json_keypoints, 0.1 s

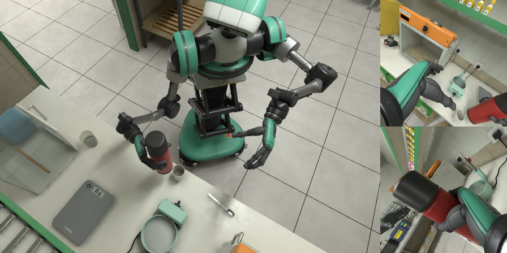R 483 -379 247, 40 92 0, 92 -40 -2, 53, tips 15 8 124, 21 76 124, 4 74 125, -12 78 122, -28 89 108. L 566 -131 341, 2 -86 -52, -100 -3 0, 96, tips 15 9 124, 21 -103 125, 4 -103 125, -13 -104 122, -28 -102 103. Camera 816 -366 1022, -48 12 -87, 24 97 0
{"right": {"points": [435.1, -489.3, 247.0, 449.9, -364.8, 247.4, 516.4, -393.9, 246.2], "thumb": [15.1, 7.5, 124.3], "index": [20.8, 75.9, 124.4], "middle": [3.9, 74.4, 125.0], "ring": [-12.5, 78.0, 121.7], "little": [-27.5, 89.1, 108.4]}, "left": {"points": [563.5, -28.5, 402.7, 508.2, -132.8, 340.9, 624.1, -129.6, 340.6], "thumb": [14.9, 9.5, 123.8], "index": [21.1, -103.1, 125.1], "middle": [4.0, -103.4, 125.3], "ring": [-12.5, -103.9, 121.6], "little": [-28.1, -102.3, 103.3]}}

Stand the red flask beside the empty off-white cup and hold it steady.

{"right": {"points": [478.9, -453.9, 248.5, 482.5, -330.5, 248.9, 538.0, -345.5, 247.9], "thumb": [16.7, 40.9, 120.3], "index": [20.7, 53.7, 119.5], "middle": [4.4, 60.8, 120.3], "ring": [-12.1, 69.7, 120.6], "little": [-27.8, 87.9, 108.8]}, "left": {"points": [563.7, -27.4, 402.5, 508.3, -131.7, 340.8, 624.3, -128.6, 340.5], "thumb": [15.0, 9.6, 124.2], "index": [21.1, -103.3, 125.4], "middle": [3.9, -103.2, 125.3], "ring": [-12.6, -103.9, 121.5]}}
